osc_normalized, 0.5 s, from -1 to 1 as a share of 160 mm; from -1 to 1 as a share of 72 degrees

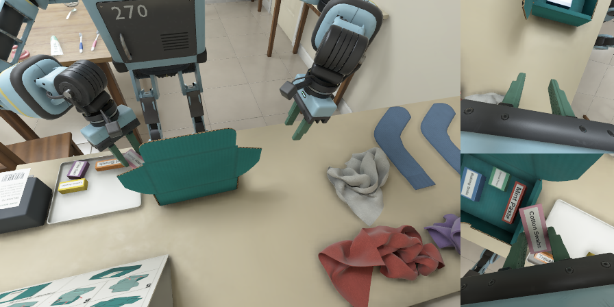R 464 -108 127, 21 16 -96, 62 -79 0, 35. L 518 305 193, -2 -17 -99, -100 1 2, 40. Base. Camera 869 43 627, -57 16 -80, 24 97 2

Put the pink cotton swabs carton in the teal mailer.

[-0.056, 0.649, -0.043, 0.008, 0.001, -0.373, 0.42, 0.000, 0.000, 0.000, 0.000, 0.000, 0.000, 0.27, 0.000, 0.000, 0.000]
